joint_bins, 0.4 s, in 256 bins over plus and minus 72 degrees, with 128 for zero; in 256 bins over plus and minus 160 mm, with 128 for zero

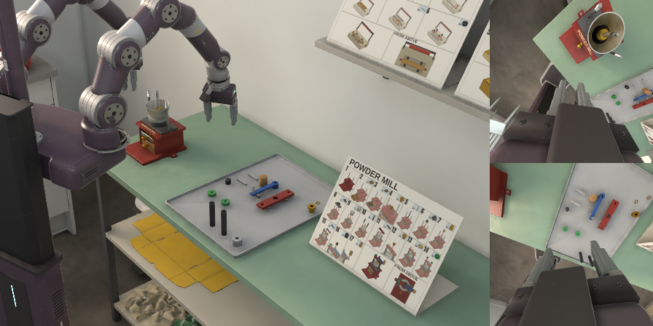R joints 18 25 22 96 8 31 -39, 470 -295 1144, 12 3 -99, 26 -96 1, 73. L joints -11 43 0 95 1 43 36, 505 108 1139, -1 -1 -100, 43 -90 1, 21. Torso joints 908. Base. Camera -1288 -1481 2276, 72 45 -52, 53 -85 0

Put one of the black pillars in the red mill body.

126 127 128 129 127 128 130 197 129 128 128 129 129 127 126 58 128 113 51 107
